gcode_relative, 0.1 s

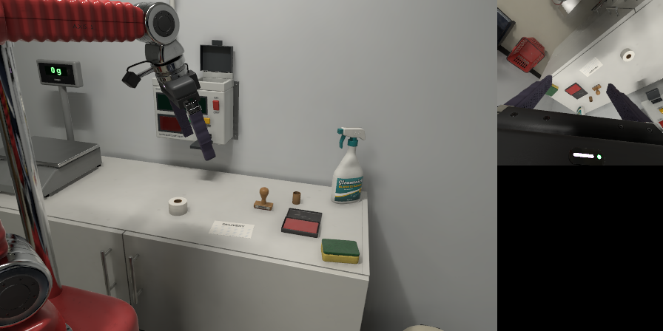R 239 361 331, 18 29 -94, -69 72 9, 128. Camera 567 -402 615, -24 89 -38, 96 27 2

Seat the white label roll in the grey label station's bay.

G91 G1 X-8.9 Y14.6 Z-9.0 A1.3 B-1.4 C2.8 S111.0
